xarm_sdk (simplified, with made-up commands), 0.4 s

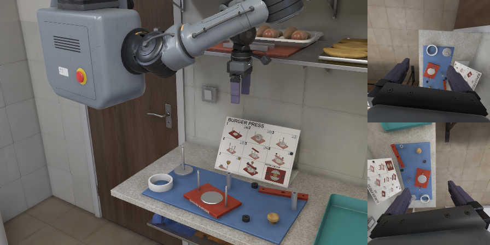R 360 -300 541, 0 0 -100, -96 -26 0, 94. L 329 221 539, -1 0 -100, 100 0 -1, 94. Base. Camera -685 -994 951, 68 63 -38, 67 -74 -3
right.set_servo_cartesian([360.2, -299.7, 540.7, -179.9, 0.1, -74.7])
right.set_gripper_position(850)
left.set_servo_cartesian([328.6, 220.7, 539.4, -179.5, 0.0, 90.0])
left.set_gripper_position(850)
base.move(0.0, 0.0, 0.0)

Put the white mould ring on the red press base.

right.set_servo_cartesian([360.3, -299.7, 510.6, -179.9, 0.1, -74.8])
left.set_servo_cartesian([328.9, 220.5, 509.1, -179.6, 0.0, 90.0])
base.move(0.1, 0.0, 0.0)
